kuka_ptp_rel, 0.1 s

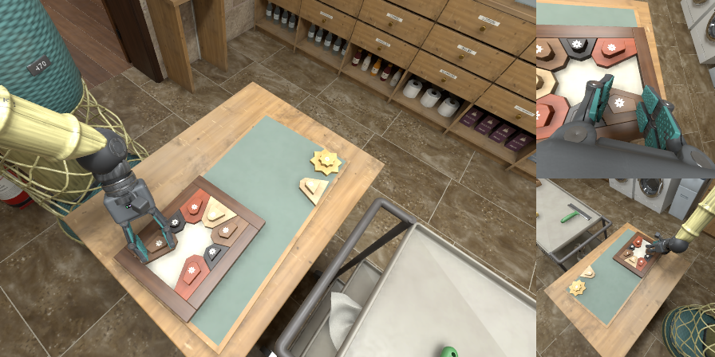R joints 140 20 17 129 -116 -50 -40, 679 -273 62, 48 -37 -80, -61 -79 0, 49. Torso joints 595. Camera 944 -376 676, -13 51 -85, 93 36 7

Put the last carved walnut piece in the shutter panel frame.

PTP_REL {A1 -0.12, A2 -0.31, A3 -0.04, A4 -0.03, A5 -0.07, A6 -0.31, A7 0.13}
GRIP(58.9)
